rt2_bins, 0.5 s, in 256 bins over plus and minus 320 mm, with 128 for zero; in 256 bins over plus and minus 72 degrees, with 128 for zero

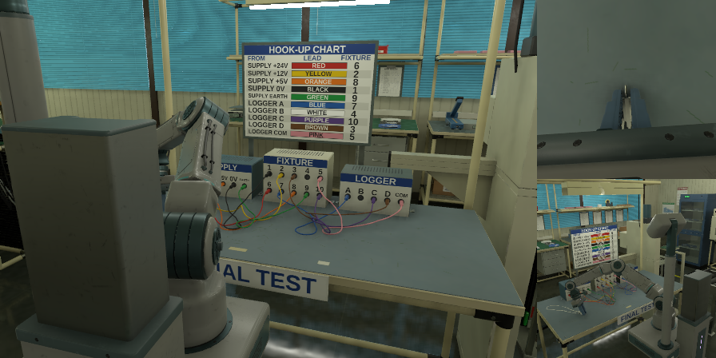R 513 326 16, -31 -19 -93, -55 84 1, 10. Base. Camera -499 -311 466, 93 26 -28, 27 -96 0

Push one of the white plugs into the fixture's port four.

0 114 124 128 128 128 128 255 128 128 128
